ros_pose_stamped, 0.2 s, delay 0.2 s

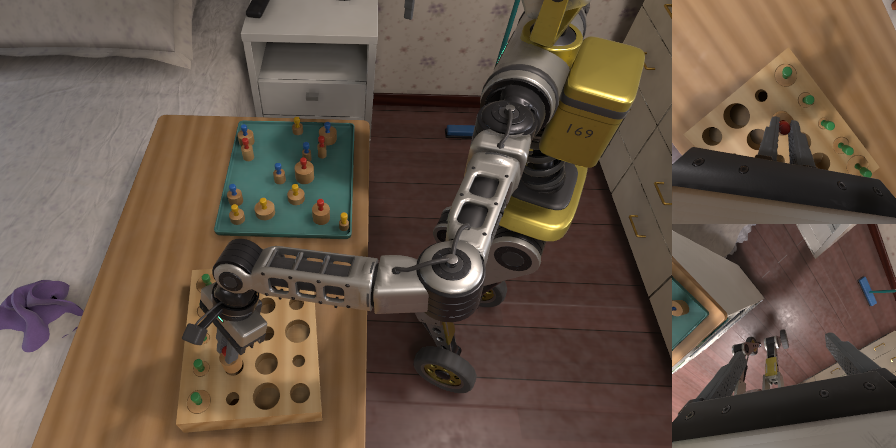R 379 -270 250, 0 0 -100, 0 -100 0, 110. L 330 672 124, 11 29 -95, 94 -34 0, 14. Base. Camera 13 878 923, 28 -53 -80, -89 -46 -1
right_pose: {position: {x: 0.3794, y: -0.2698, z: 0.2496}, orientation: {x: 1.000, y: -0.001, z: 0.000, w: 0.000}}
right_gripper: {position: 0.1100}
left_pose: {position: {x: 0.3299, y: 0.6722, z: 0.1237}, orientation: {x: -0.809, y: -0.566, z: -0.129, w: 0.089}}
left_gripper: {position: 0.0142}
base: {forward: 0.0000, left: 0.0000, turn_left: 0.000}

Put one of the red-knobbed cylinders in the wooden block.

left_pose: {position: {x: 0.3304, y: 0.6712, z: 0.1094}, orientation: {x: -0.809, y: -0.566, z: -0.129, w: 0.089}}
left_gripper: {position: 0.0002}
base: {forward: 0.0000, left: 0.0001, turn_left: 0.000}
